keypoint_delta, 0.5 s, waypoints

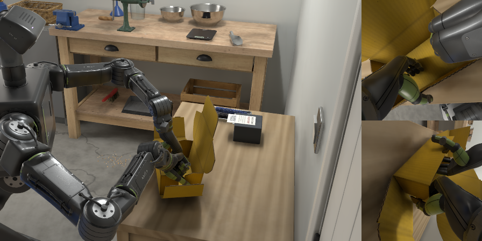R 42 829 1129, 68 73 -7, -9 17 98, 0, tips 14 38 124, 17 50 125, 6 45 63, -10 43 56, -22 42 51. L -42 839 1239, -43 89 -15, -89 -44 -8, 67, tips 15 -1 124, 21 -83 125, 4 -84 124, -13 -84 122, -26 -83 111. Base. Camera 871, 1 47 88, 100 -3 0

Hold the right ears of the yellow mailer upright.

R488511497496501492498501492t504524489i505476488m500499500r500500500l501499501 L500512501491493501496502502t501498500i500495500m500495501r500500500l499497499 B500500500
